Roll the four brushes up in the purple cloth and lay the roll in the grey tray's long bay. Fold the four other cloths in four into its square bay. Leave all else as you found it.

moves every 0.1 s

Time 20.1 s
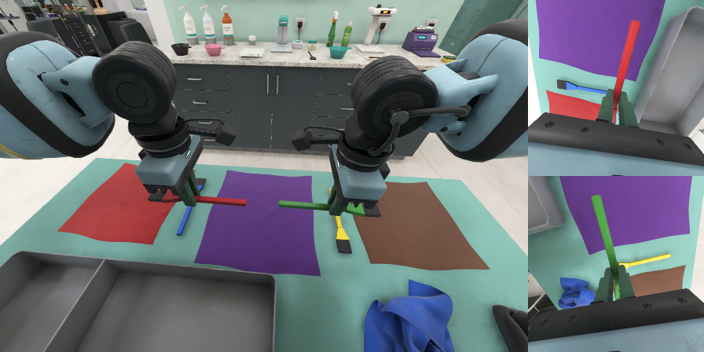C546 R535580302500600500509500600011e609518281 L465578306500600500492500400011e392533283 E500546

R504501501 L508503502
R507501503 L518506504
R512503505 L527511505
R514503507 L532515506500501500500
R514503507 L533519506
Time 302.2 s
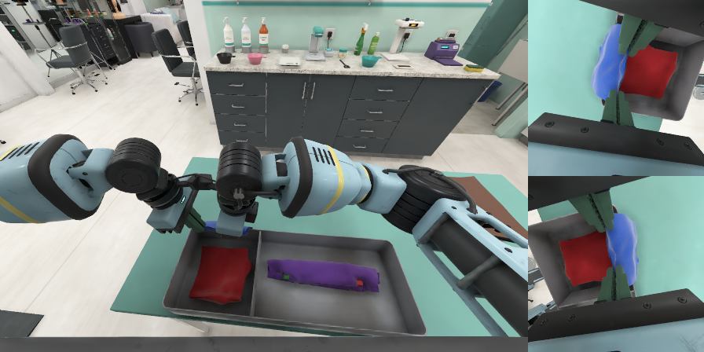C546 R482608304482598506509496599004e567568300 L461609306525597501491504401002e377553274 E500546

R498506480 L498506481
R498507481 L498506481499500501500
R498507481 L497506481
R498506481 L497507481
R498507481 L498507481
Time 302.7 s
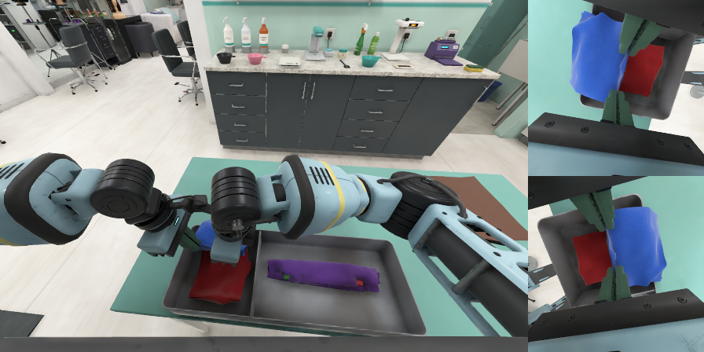C546 R481612293482598506509496599004e565571299 L460612296524597501490503401002e374555270 E500546

R498508481 L498507481
R498508482 L498508482
R499509483 L498510483
R499511483 L498511484
R498513484 L499512484e496503494
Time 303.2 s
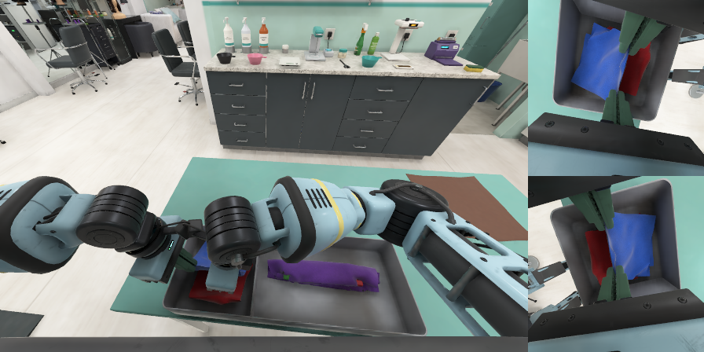C546 R480617284482598506509496599004e563575297 L459617286524597501490503401002e371558266 E500546

R498514485 L499514486e496503495
R498514487 L499515487
R499515489 L499514489
R499512492 L499512492
R500510494 L499510494
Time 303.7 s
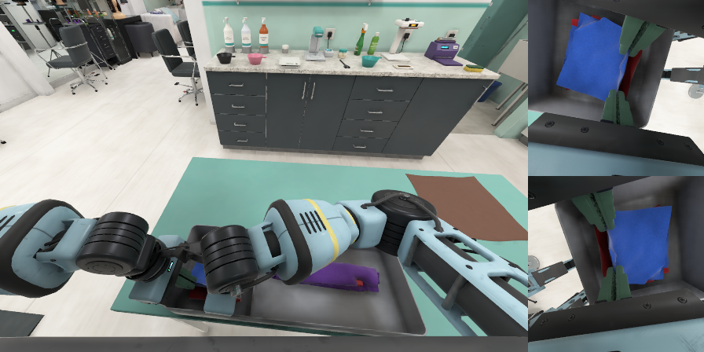C546 R479624277482598506509496599004e562580296 L458625280524597501490503401002e370561264 E500546

R500507496 L499507496
R500504498 L500504498
hold
L500500500
hold
R500500500500500500511 L500500500500500500513
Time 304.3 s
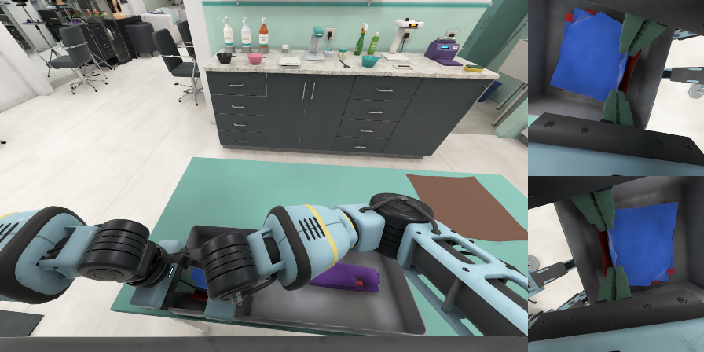C546 R479626276482598506509496599004e561581295 L458627279524597501490503401002e370562263 E500546

hold
hold
hold
R500500500500500500513 L500500500500500500513
R500499500 L500499500
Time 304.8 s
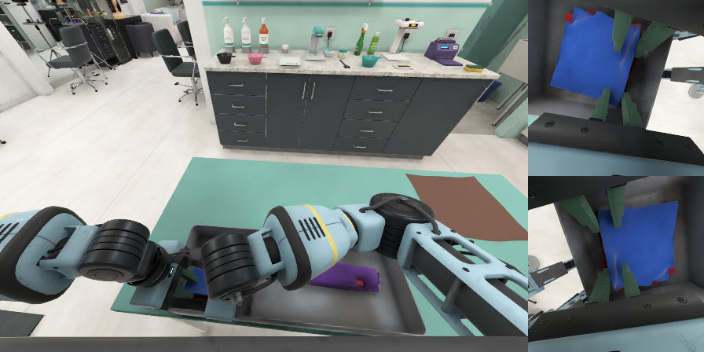C546 R479626276482598506509496599028e562581295 L458627279524597501490503401028e370562264 E500546

R500497500 L500497500
R500494500 L500494500
R500491499 L500491499
R500485499 L499486499
R500479501 L499480501
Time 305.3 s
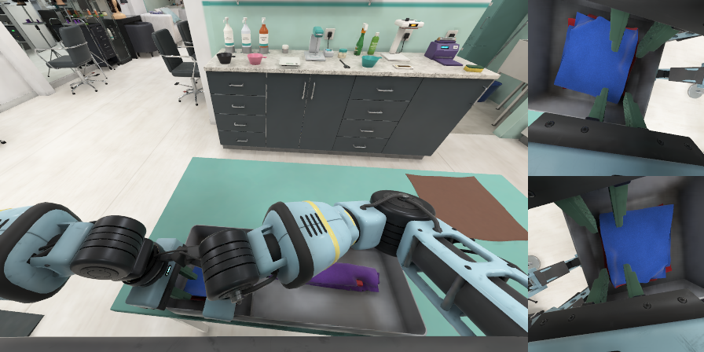C546 R479622276482598506509496599028e561579296 L458622279524597501490503401028e370560263 E500546

R500473505 L500473505
R501469509 L501469509
R501470513 L502470513
R502475515 L502475515
R502482513 L502482513
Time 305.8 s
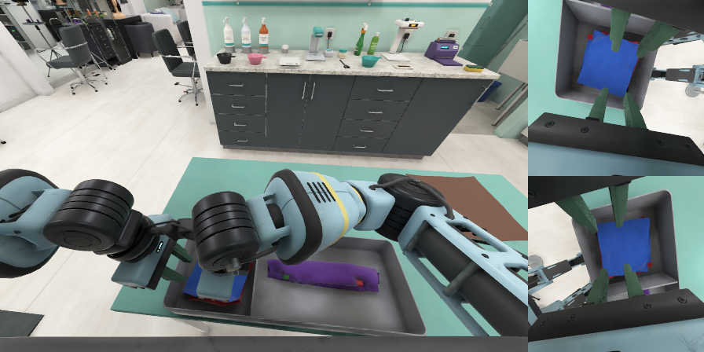C546 R479607281482598506509496599028e561571299 L459608284524597501490503401028e370554266 E500546

R501487509 L501487509
R500493504
L500498501
hold
hold
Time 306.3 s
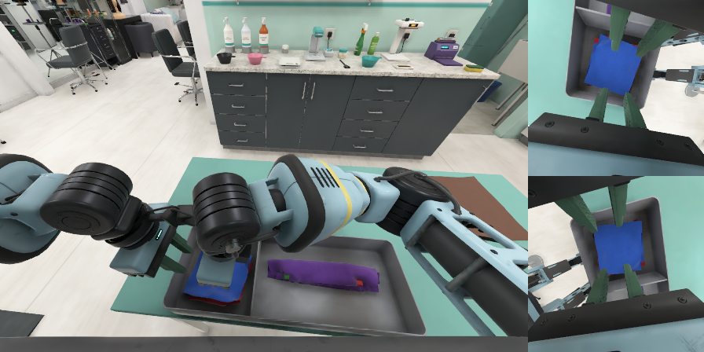C546 R480604284482598506509496599028e561569299 L459604286524597501490503401028e371552267 E500546

R510499505499501500500
R522497509499502499500
R535495513498503498500
R542494515497504497497
R545495516497505497500
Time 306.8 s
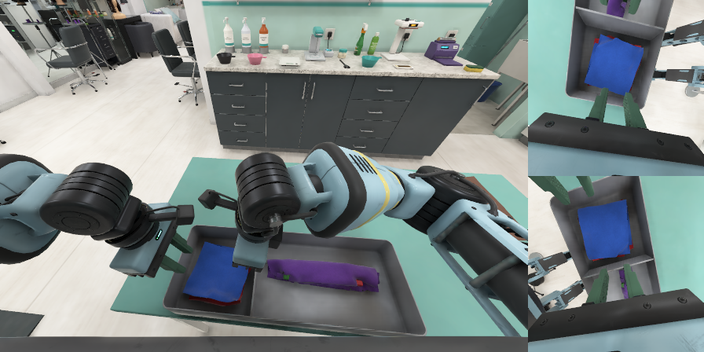C546 R495601289485599503515499599028e574568299 L459604286524597501490503401028e371552267 E500546

R546495515498505497500e546485494
R548496513498505497500e547482491
R548496511498505497500
R548498507498505497497
R548498505499505497500
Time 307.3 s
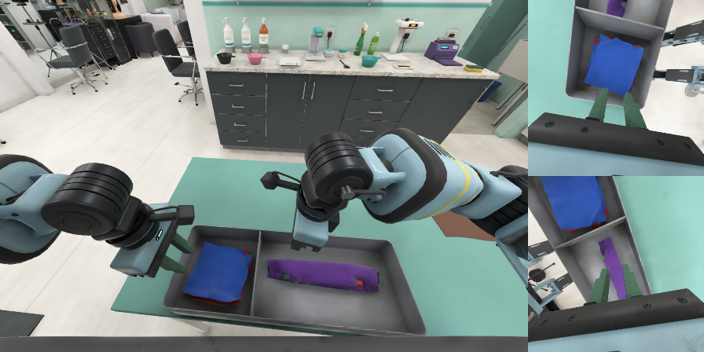C546 R521599295490600501524501597024e599562293 L459604286524597501490503401028e371552267 E500546

R549500502499505497500
R549501500499505498500
R549501500499505498500
R549501500499506497497
R549502499499506497500
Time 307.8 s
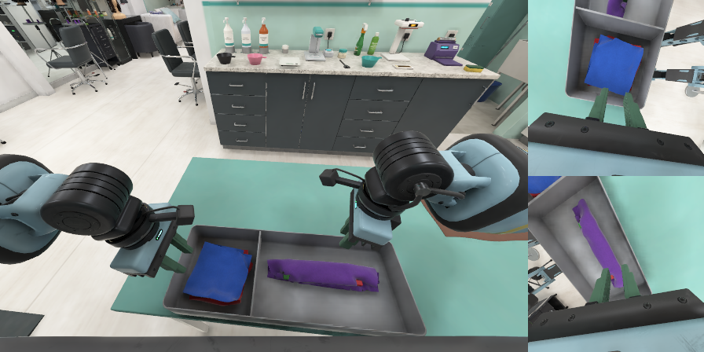C546 R548600295494600500534502594021e621561278 L459604286524597501490503401028e371552267 E500546

R549502498500506497500
R549502498500505497500e532488461
R549502498499505498500
R549503498499506498500
R549503497500506498500
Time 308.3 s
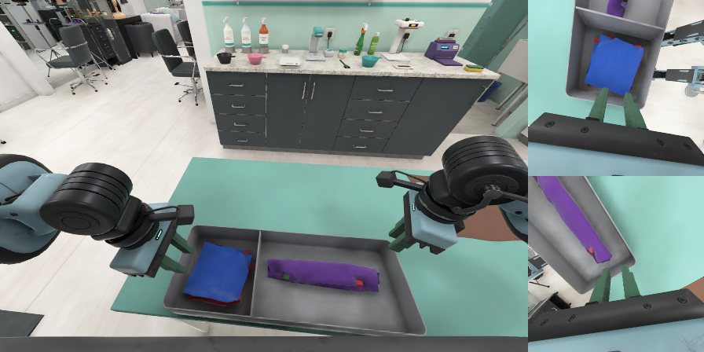C546 R574601294498600500543501590021e638555256 L459604286524597501490503401028e371552267 E500546

R549503497500506498500
R549502497500506499500
R548503495500506499500
R548503493500505499500
R547504489500505499500
